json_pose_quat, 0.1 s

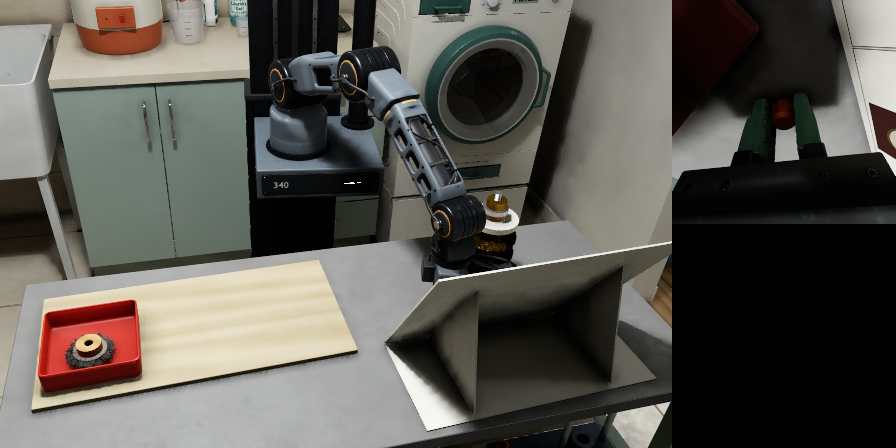R 607 230 17, -1 0 -100, 99 -15 -1, 21. Camera 1489 -114 814, -82 12 -57, 12 99 4
{"arm": {"position": [0.607, 0.230, 0.017], "rotation": [0.001, -0.759, -0.651, 0.003], "gripper": 0.021}}

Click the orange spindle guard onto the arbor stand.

{"arm": {"position": [0.606, 0.231, 0.039], "gripper": 0.001}}
